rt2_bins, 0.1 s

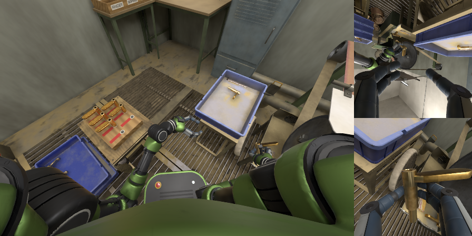R 283 -527 565, 61 -51 -61, -12 -82 56, 21, tips 0 -24 144, 12 15 146, -12 14 146. L 397 -145 693, -6 -94 -35, 100 -5 -3, 51, tips 0 35 145, 12 -34 146, -12 -33 147. Base. Head -4 58. Camera 100 -6 1284, 53 -4 -85, -7 -100 0

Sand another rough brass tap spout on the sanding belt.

0 124 128 123 138 124 119 242 128 128 128 128 128 128 128 128 128 128 128 128 128 128 128 151 128 128 128 128 128 128 128 128 128 128 128 128 128 128
